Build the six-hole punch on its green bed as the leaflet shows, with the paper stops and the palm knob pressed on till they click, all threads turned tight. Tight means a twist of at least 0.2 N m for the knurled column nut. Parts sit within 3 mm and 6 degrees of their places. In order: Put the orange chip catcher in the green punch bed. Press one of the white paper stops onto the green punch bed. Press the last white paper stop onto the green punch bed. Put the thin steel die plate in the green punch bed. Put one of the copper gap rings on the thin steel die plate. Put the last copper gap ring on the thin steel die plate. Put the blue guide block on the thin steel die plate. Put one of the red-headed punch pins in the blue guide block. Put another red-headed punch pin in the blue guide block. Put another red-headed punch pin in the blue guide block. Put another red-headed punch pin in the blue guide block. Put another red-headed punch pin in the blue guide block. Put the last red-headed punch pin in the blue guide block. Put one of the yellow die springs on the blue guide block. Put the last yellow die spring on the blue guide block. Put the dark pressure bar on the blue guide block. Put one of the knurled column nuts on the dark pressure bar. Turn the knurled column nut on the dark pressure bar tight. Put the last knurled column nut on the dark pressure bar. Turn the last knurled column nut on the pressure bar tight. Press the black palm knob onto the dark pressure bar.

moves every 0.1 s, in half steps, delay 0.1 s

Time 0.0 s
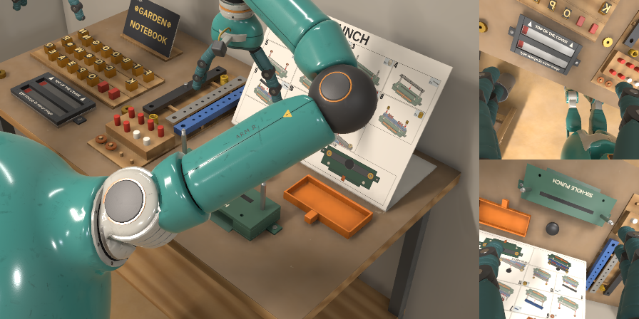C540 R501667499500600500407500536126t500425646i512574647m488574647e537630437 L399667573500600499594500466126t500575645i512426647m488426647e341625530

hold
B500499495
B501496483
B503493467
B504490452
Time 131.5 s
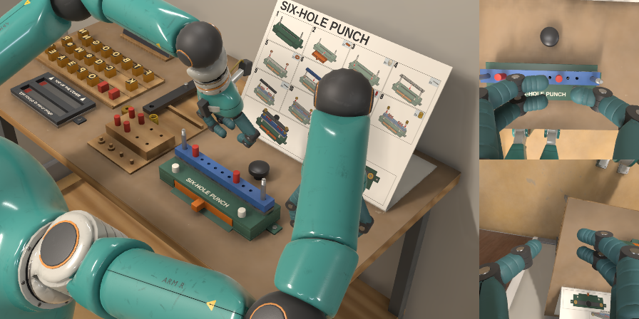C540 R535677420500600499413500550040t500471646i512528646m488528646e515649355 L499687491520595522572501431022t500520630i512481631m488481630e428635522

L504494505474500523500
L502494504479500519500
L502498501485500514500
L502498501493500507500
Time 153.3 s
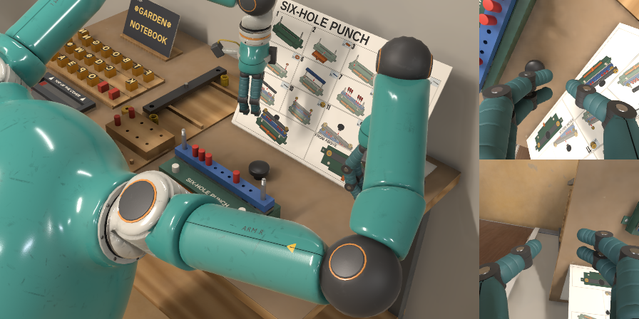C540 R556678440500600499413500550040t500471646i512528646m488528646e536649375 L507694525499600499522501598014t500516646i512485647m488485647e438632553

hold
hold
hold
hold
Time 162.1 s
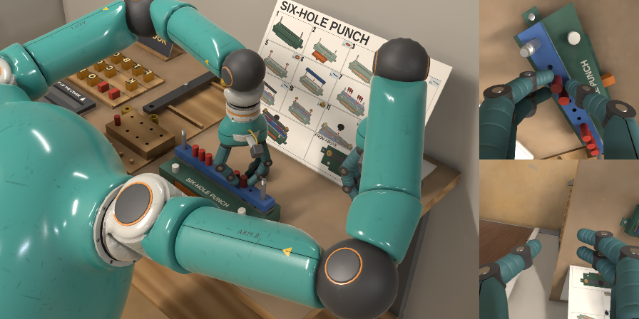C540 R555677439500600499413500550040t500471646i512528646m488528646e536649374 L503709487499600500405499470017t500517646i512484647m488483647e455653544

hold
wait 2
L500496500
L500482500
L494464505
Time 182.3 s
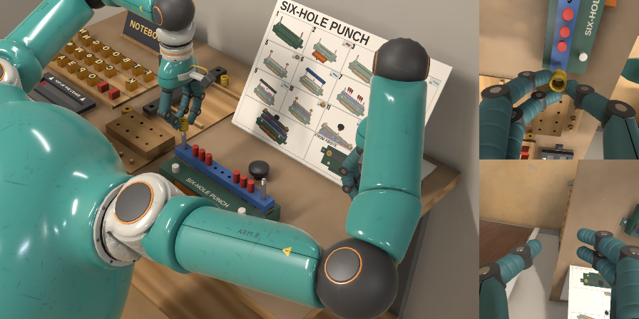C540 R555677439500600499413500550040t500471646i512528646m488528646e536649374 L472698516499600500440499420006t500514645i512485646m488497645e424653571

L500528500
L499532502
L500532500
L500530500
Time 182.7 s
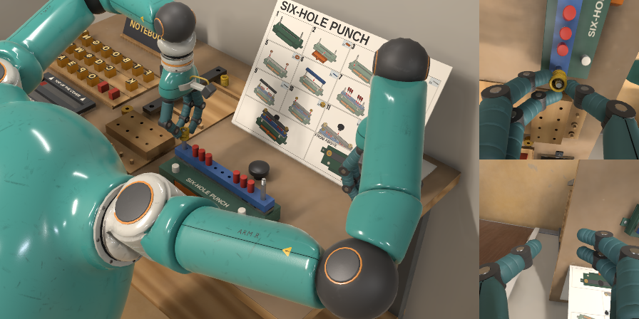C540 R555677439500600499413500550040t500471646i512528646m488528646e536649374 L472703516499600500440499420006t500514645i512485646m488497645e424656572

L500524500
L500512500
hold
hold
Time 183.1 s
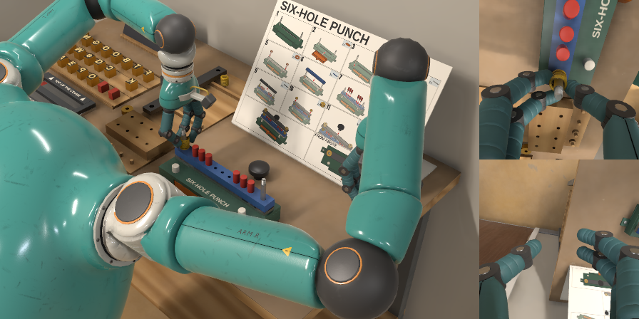C540 R555677439500600499413500550040t500471646i512528646m488528646e536649374 L472708516499600500440499420006t500514645i512485646m488497645e425659572

Lt500496499i500508498
Lt500499500i500503500
Lt500501500i500499500m500499500
Lt500502499i500498499m500497500
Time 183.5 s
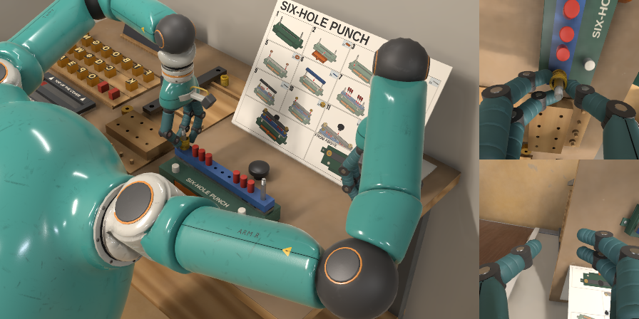C540 R555677439500600499413500550040t500471646i512528646m488528646e536649374 L472708516499600500440499420007t500515645i512484647m488497645e425659573

Lt500503499i500497499m500496500
Lt500504500i500496500m500495501
Lt500510500i500490500m500483501
Lt500508501i500493501m500484502
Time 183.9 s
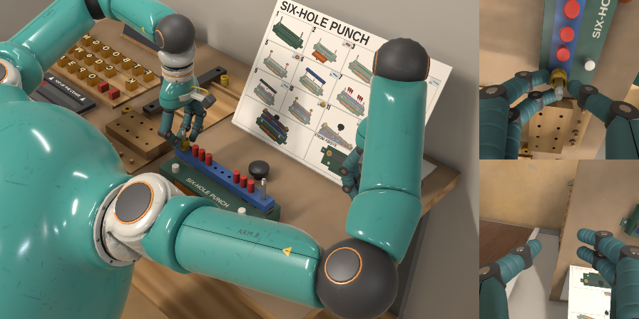C540 R555677439500600499413500550040t500471646i512528646m488528646e536649374 L472708516499600500440499420015t500518645i512481646m488492645e425659573

Li500496500m500486501
hold
L500498500
L500488500
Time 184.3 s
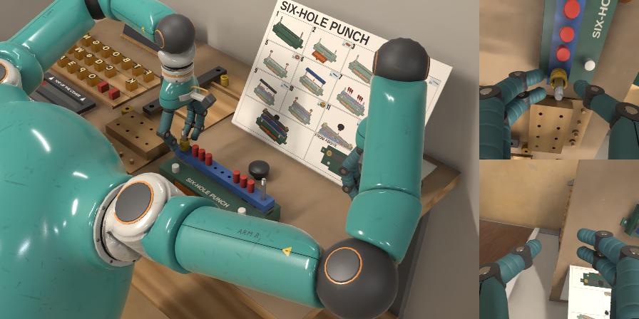C540 R555677439500600499413500550040t500471646i512528646m488528646e536649374 L472708516499600500440499420032t500525645i512476646m488477646e425659572

L502474501500498500500m500499500
L503450507500492500500e493466495
L505434518500480500500e486454495
L508442537500458500500
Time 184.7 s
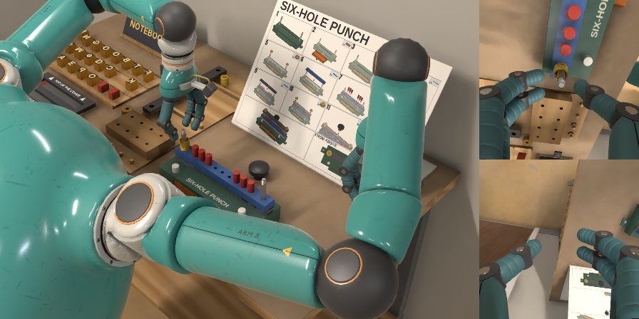C540 R556677439500600499413500550040t500471646i512528646m488528646e536649374 L473699518499600500446499416033t500525646i512476646m488476646e423653572

L514462556500436500500
L518488569500420500500
L519506574500414500500
L519518574500412500500
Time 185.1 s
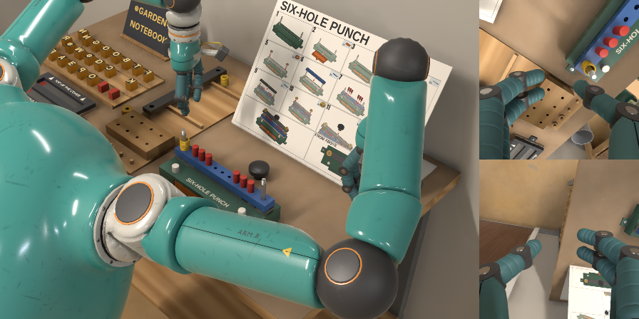C540 R555677439500600499413500550040t500471646i512528646m488528646e536649374 L475694529500600499490499400033t500525646i512476646m488476646e418650573

L519520577500412500500e473502510
L519520577502412501500e477500508
L520520575502412501500e484502506
L520522575500412500500e489506505
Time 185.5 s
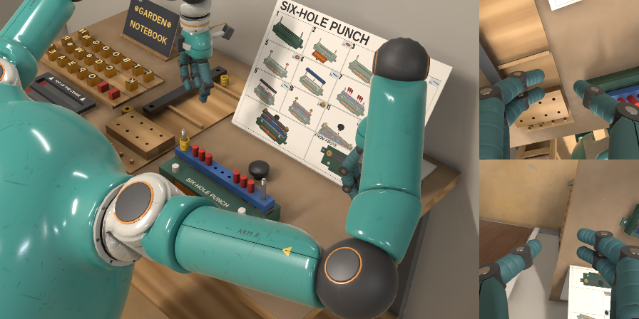C540 R555677439500600499413500550040t500471646i512528646m488528646e536649374 L480699548499600499560500420033t500525646i512476646m488476646e412651576

L519520577501410498500
L519520577501412498500
L520522575500412500500
L520520575502412501500
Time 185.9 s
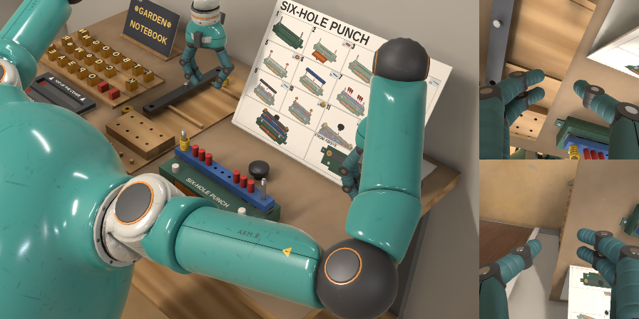C540 R555677439500600499413500550040t500471646i512528646m488528646e536649374 L484704565500600499597500474033t500525646i512476646m488476646e411653576

L520520575502412501500
L519520574501412498500
L519520574501412498500e515502496
L520520575502412501500
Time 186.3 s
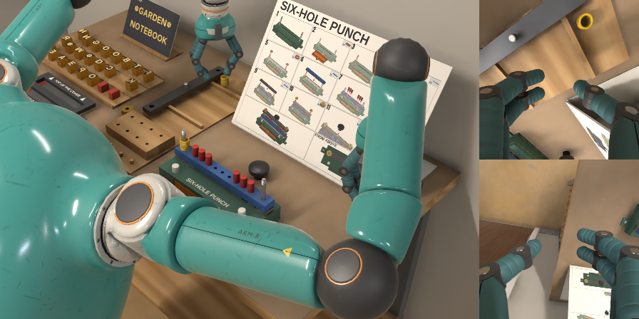C540 R555677439500600499413501550040t500471646i512528646m488528646e536649374 L488708581500600499592501538033t500525646i512476646m488476646e414655576

L520520573502414501500
L515524562501426498500
L512524552501442498500
L507524532501464498500
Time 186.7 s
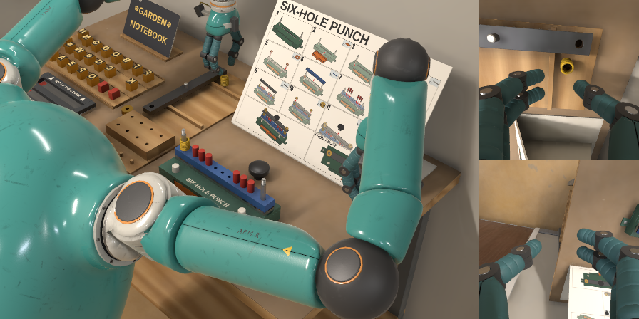C540 R555677439500600499413500550040t500471646i512528646m488528646e536649374 L491713595500600499558501581033t500525646i512476646m488476646e420658574

L504522512502484501500
L500512503
hold
L500500500
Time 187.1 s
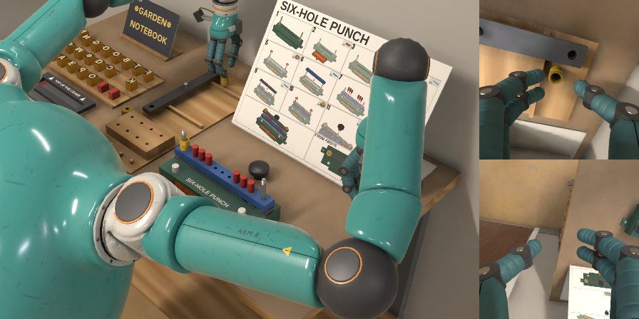C540 R555677439500600499413500550040t500471646i512528646m488528646e536649374 L491716596499600500552501585033t500525646i512476646m488476646e421659574

hold
L500500500500498500500t500496500i500504500m500503500
L496502502501488498500t500495500m500504500
L492504504501480498500i500504500m500504500
L495506504500486500500t500497499m500502500
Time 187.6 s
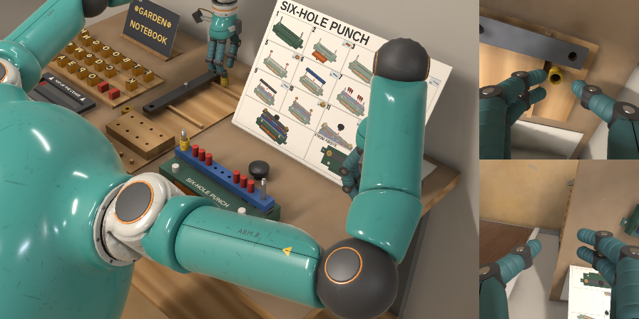C540 R555677439500600499413500550040t500471646i512528646m488528646e536649374 L491716597500600500545500589025t500521645i512479646m488479646e419659575

L500508500t500499500m500502500
L501516498t500497499i500502500
L500524500t500501500i500499500m500499500
L500526500i500501500m500500501
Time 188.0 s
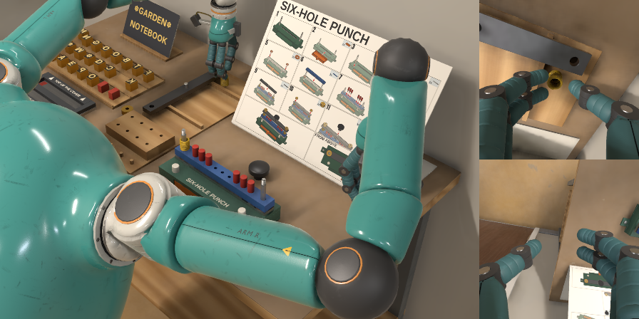C540 R555677439500600499413500550040t500471646i512528646m488528646e536649374 L491719597499600500543500590022t500519645i512480646m488480646e420661575

L500520500
L500510500m500501500
hold
hold
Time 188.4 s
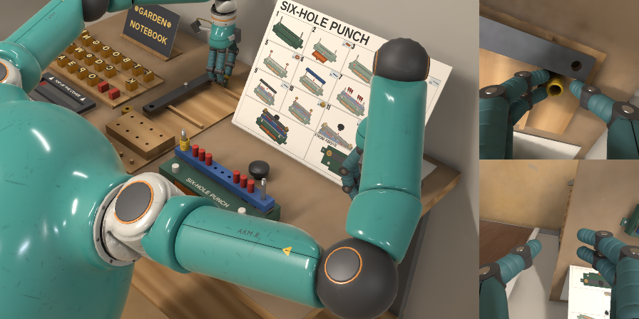C540 R555677439500600499413500550040t500471646i512528646m488528646e536649374 L491722597499600500543500590023t500521645i512481646m488480647e420662575

hold
Lt500499500i500501500m500502500
Lt500496500i500504500m500505500
hold
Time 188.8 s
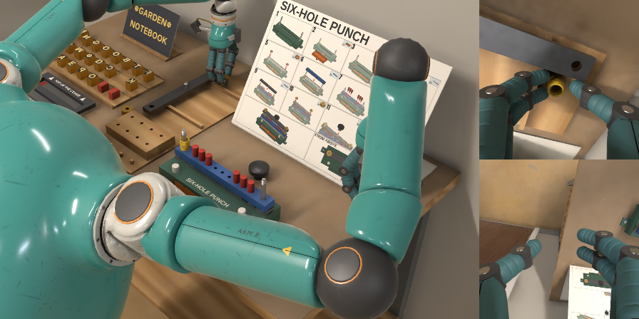C540 R555677439500600499413500550040t500471646i512528646m488528646e536649374 L491722597499600500543500590022t500521645i512481646m488481647e419662575

Lt500496500i500504500m500505500
Lt500496500i500504500m500505500
Lt500499500i500504500m500502500
Lt500501500i500504500m500500499
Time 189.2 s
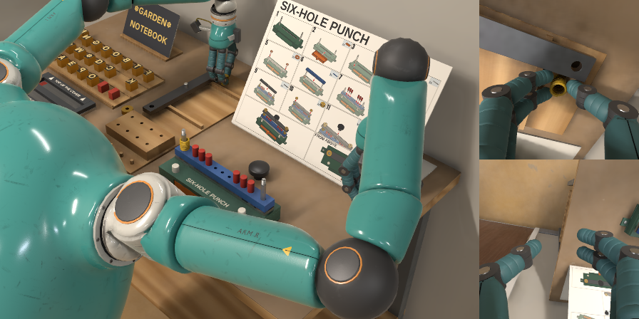C540 R555677439500600499413500550040t500471646i512528646m488528646e536649374 L491722597499600500543500590013t500517645i512487646m488485647e419662575

Li500504500m500500499
L500502500i500504500
Li500504500
Li500505500
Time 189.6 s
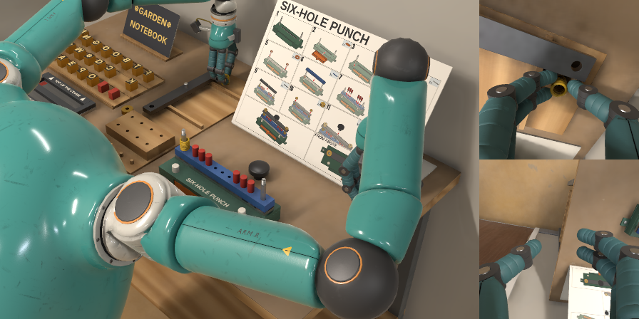C540 R555677439500600499413500550040t500471646i512528646m488528646e536649374 L491722597500600500543500590013t500518645i512490647m488485646e419662575

Li500505500
Lt500499500i500501500
Lt500495498i500503498m500504499
Lt500495499
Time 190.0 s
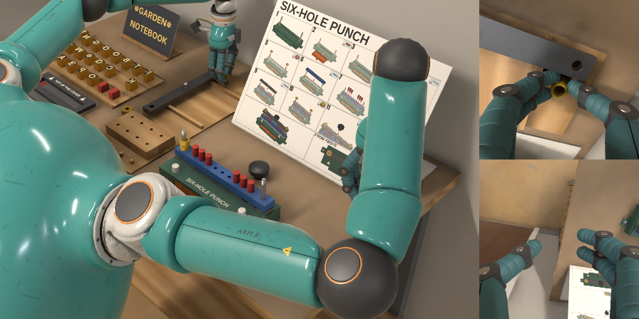C540 R555677439500600499413500550040t500471646i512528646m488528646e536649374 L491722597499600500543500590012t500518645i512493647m488485646e419662575

hold
Lt500496499i500502499m500505499
Lt500495498m500505498
hold
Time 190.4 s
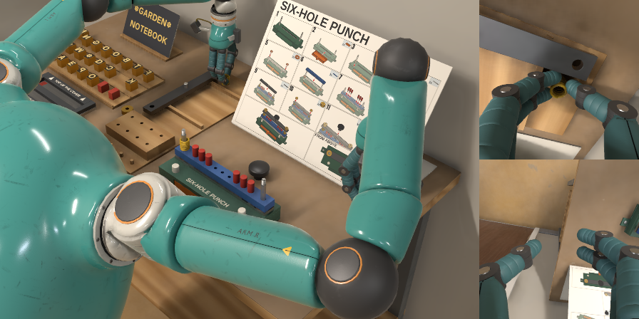C540 R555677439500600499413500550040t500471646i512528646m488528646e536649374 L490722597499600500543500590009t500516645i512494645m488486647e419662575

Lm500506498
L500490500
L500474497
L501456481500512500500
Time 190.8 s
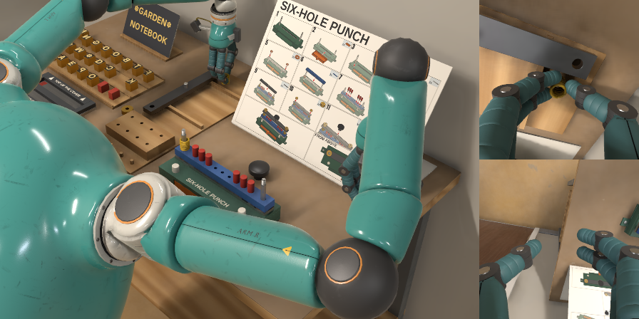C540 R555677439500600499413500550040t500471646i512528646m488528646e536649374 L490721597499600500543500590008t500515645i512494645m488486646e419662575

L501444457500526500500
L500448431500544500500
L500460410500558500500
L499476397499566502500
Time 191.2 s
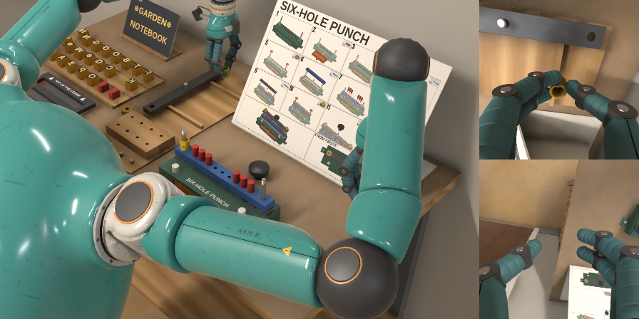C540 R555677439500600499413500550040t500471646i512528646m488528646e536649374 L491710586500600500564500577008t500515645i512495645m488486646e418657575

L500482390497570500500
L501484388497572500500i500501500e507484493
L501484388500572500500m500507498
L501484388500570500500
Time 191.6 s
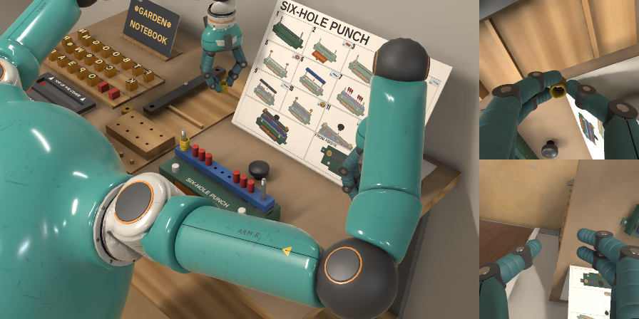C540 R555677439500600499413500550040t500471646i512528646m488528646e536649374 L491706559500600500596500528008t500515645i512494646m488486646e418652574

L501484388499570502500
L504484390499574502500
L510484389497576500500
L515482388497580500500
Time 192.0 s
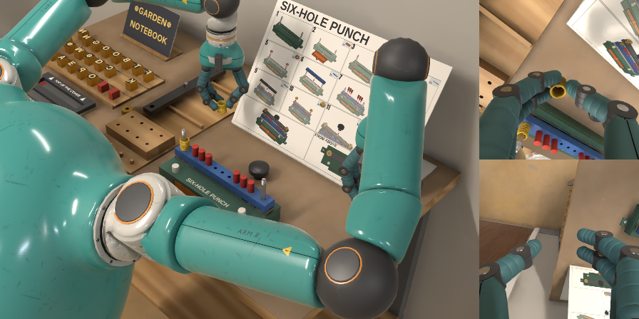C540 R555677439500600499413500550040t500471646i512528646m488528646e536649374 L492702535499600500596501473008t500515645i512495646m488486647e427651569

L520482389500584500500
L527480392500586500500
L535480395500588500500e571490438
L538480397498590499500e566490434
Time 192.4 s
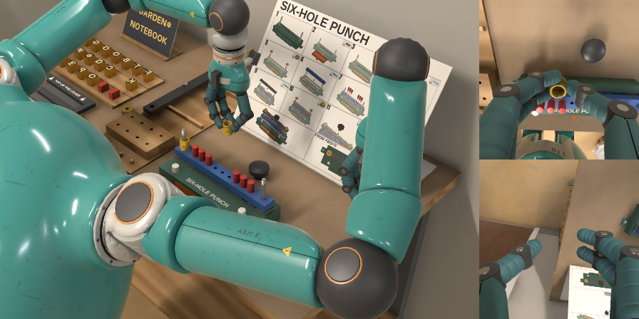C540 R555677439500600499413501550040t500471646i512528646m488528646e536649374 L498698512499600500561501421008t500515645i512495646m488486647e442650558

L540480398500594500500
L542480400500594500500t500494498m500508497
L543482401500592500500i500502500
L539486410498584499500t500493497m500509496
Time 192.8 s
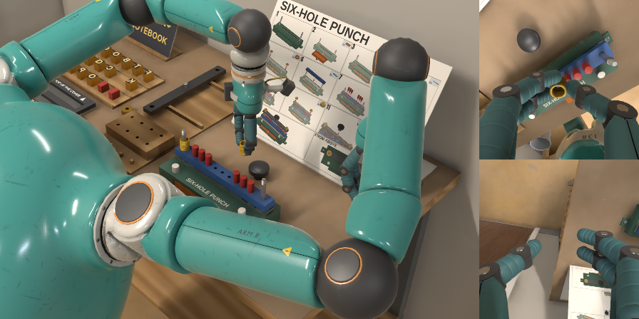C540 R555677439500600499413501550040t500471646i512528646m488528646e536649374 L507694490499600501496501400008t500515645i512495646m488486647e456649541

L533492423498572499500i500502499
L521504449500548500500i500502499
L510514475500524500500t500493498
L505514493498510499500
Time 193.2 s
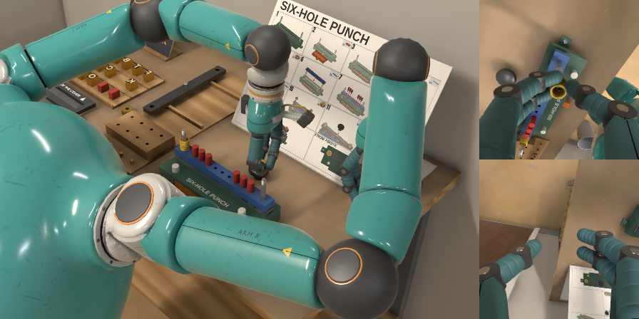C540 R555677439500600499413500550040t500471646i512528646m488528646e536649374 L512694478499600501459500409007t500515644i512495646m488486646e462650530

hold
L500502500
hold
hold
L499504502
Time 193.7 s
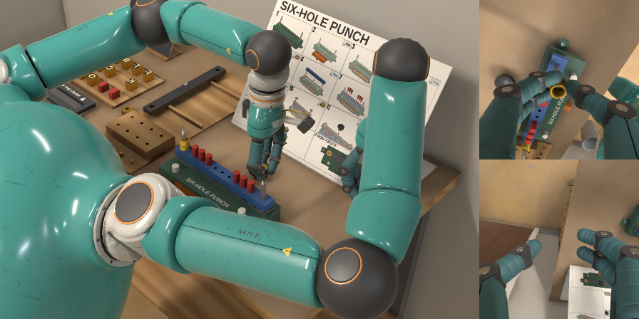C540 R555677439500600499413500550040t500471646i512528646m488528646e536649374 L513695478499600500458500409007t500515645i512495646m488486646e462650530

L500510503
L502516501
L500520500
L498524499i500500501
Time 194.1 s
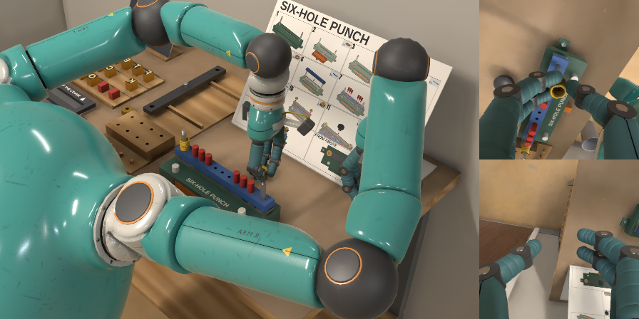C540 R555677439500600499413500550040t500471646i512528646m488528646e536649374 L513697478499600500458499409007t500515645i512495646m488486646e462651531

L500526500t500496498i500499500m500508497
L500530500
L498534499
L498532499
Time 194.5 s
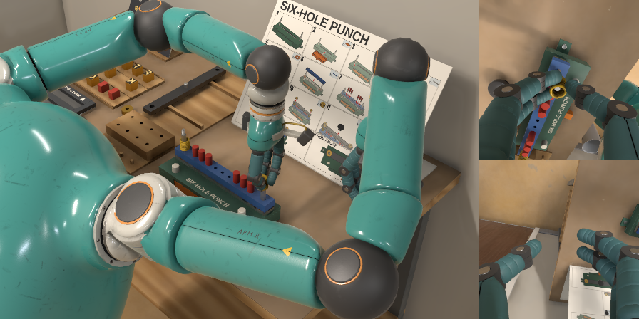C540 R556677439500600499413500550040t500471646i512528646m488528646e536649374 L513703478499600500458500409008t500515645i512495646m488486646e462654532

L497526500t500495498i500501500m500509497
L497516500t500494498m500510496
Li500503499
hold
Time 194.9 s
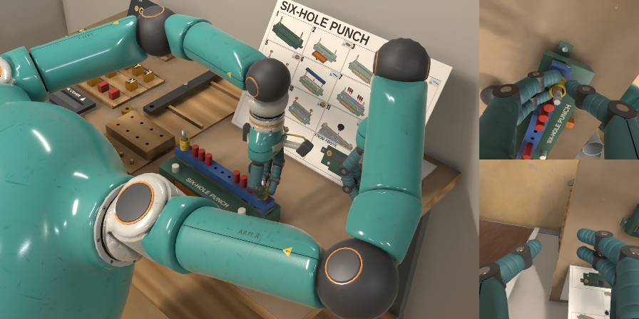C540 R556677439500600499413500550040t500471646i512528646m488528646e536649374 L513708478500600500458500409008t500515644i512494646m488486646e462657532

Lt500494498
L500500500m500511496
hold
hold
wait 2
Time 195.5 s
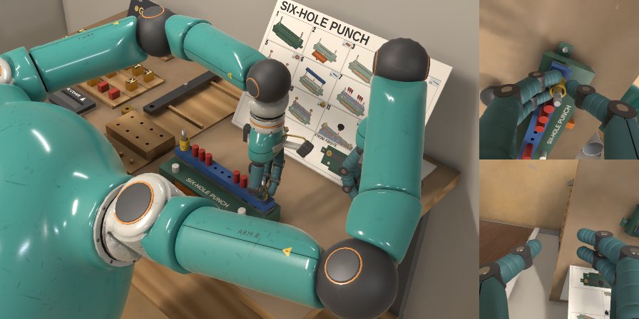C540 R556677439500600499413500550040t500471646i512528646m488528646e536649374 L513708478499600500458500409007t500515644i512495646m488486646e463657532

Lt500497499i500501500m500505498
Lt500499500i500500501m500501500
Lt500502500i500498500m500498500
Lt500503500i500497500m500497500
Lt500504500i500496500m500497500
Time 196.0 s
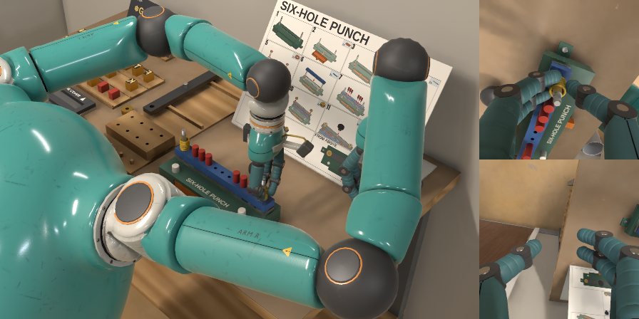C540 R555677439500600499413500550040t500471646i512528646m488528646e536649374 L513708478499600500458500409011t500516645i512493646m488483646e463657532

Lt500508500i500487500m500492500
Lt500515500i500474499m500486500
Lt500511501i500478500m500489500
Li500487500
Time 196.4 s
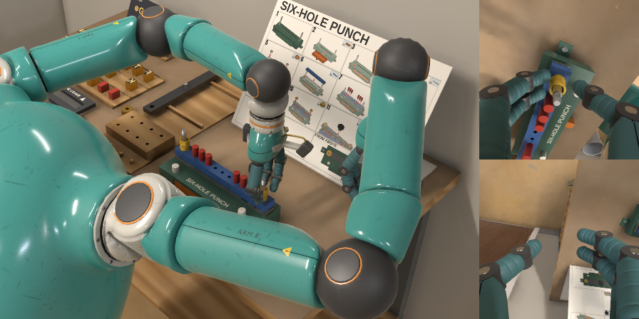C540 R555677439500600499413500550040t500471646i512528646m488528646e536649374 L513708478499600500458500409034t500527645i512477646m488474647e463657532

hold
L500494500t500501500
L500482500
L496468509500496500500
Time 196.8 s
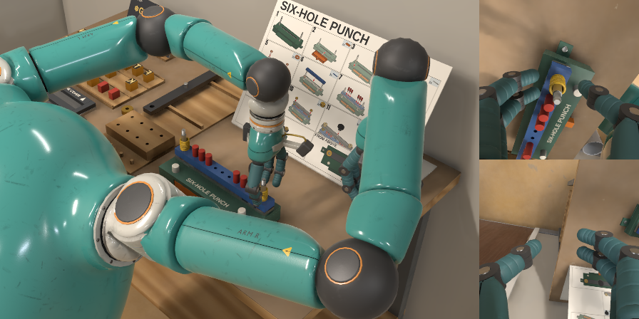C540 R555677439500600499413500550040t500471646i512528646m488528646e536649374 L513707478499600500458500409044t500531646i512470646m488470647e463657532

L489460526500490500500
L478466553500482500500
L466486579500474500500
L462502596500468500500
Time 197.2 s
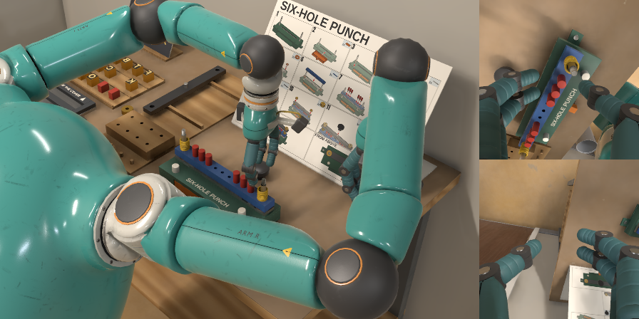C540 R555677439500600499413500550040t500471646i512528646m488528646e536649374 L508700489500600500470500405044t500531646i512470646m488470647e457653541

L461508600500466500500
L461508597500466500500
L459508596502466501500
L460508599500466503500
